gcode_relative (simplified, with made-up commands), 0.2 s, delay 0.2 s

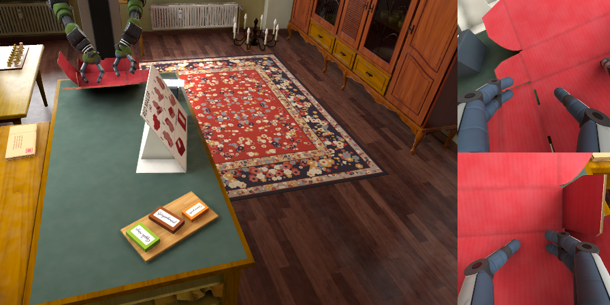R 563 -67 23, 62 -9 -78, -1 -99 11, 40, tips 0 -30 146, 12 26 147, -12 27 146. L 551 105 50, 75 -4 -66, -33 -89 -32, 66, tips 0 42 145, 12 -40 147, -12 -41 147. Base. Camera 2434 100 942, -75 25 -61, 27 96 6

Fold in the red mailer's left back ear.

T1 G91 G1 X0.0 Y0.0 Z0.0 A0.0 B0.0 C0.0 S18.6
T1 M100 (thumb) 0.0 10.5 -2.4
T1 M100 (index) 0.0 -8.2 -1.1
T1 M100 (middle) 0.0 -6.4 -1.2
T2 G91 G1 X2.4 Y6.3 Z2.1 A3.4 B-3.2 C-6.4 S65.8
